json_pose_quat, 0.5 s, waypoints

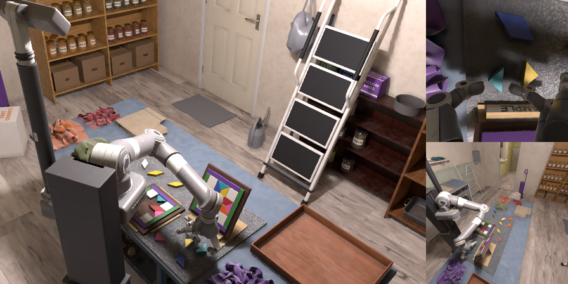R 249 -307 48, 3 6 -100, 37 93 7, 46, tips 0 -36 158, 30 124 157, 0 33 160, -30 124 157. Base. Camera -903 -674 1435, 79 25 -57, 34 -94 6
{"arm": {"position": [0.249, -0.307, 0.048], "rotation": [0.006, 0.190, 0.981, 0.033], "gripper": 0.046, "thumb": [0.000, -0.036, 0.158], "index": [0.030, 0.124, 0.157], "middle": [0.000, 0.033, 0.160], "ring": [-0.030, 0.124, 0.157]}, "base": [0.000, 0.000, 0.000]}

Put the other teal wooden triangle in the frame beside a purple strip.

{"arm": {"position": [0.249, -0.308, 0.035], "rotation": [0.006, 0.188, 0.982, 0.031], "gripper": 0.043, "thumb": [0.000, -0.034, 0.158], "index": [0.030, 0.125, 0.157], "middle": [0.000, 0.031, 0.160], "ring": [-0.030, 0.125, 0.157]}}
